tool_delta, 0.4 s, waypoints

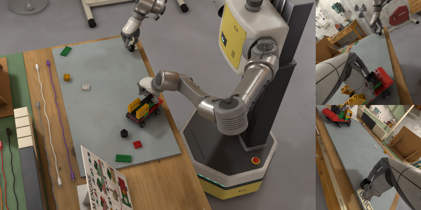R -73 1486 1646, 0 100 0, -66 0 -75, 6, tips 17 36 123, 18 66 124, 7 49 67, -11 46 61. L 20 1425 1254, 0 100 1, 69 0 -72, 15, tips 16 -27 123, 18 -69 123, 7 -48 72, -11 -45 63. Base. Camera 1518, 3 76 65, 100 -4 0

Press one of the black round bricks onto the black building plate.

R500500501500500500494t499508497i501493498m500500500r500500500 L499500503491500513485t500492497i500503499m500499497r500498497 B500500500
